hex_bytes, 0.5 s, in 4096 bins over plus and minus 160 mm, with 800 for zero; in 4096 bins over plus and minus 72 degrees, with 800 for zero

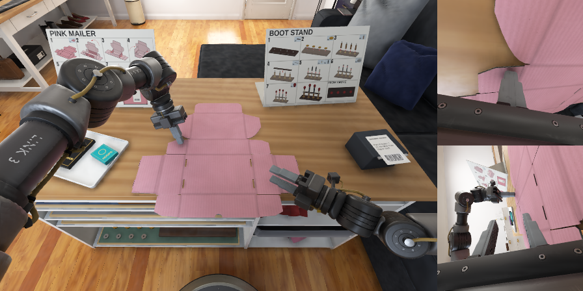R 158 493 304, -78 16 61, 20 98 -1, 43. L -142 561 496, 30 91 -29, 95 -31 0, 0. Base. Head 0 50. Camera 578, 0 77 64, 100 0 0

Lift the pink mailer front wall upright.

3D8A2854E8B98038938C7800800800800800800FFF800800800800800
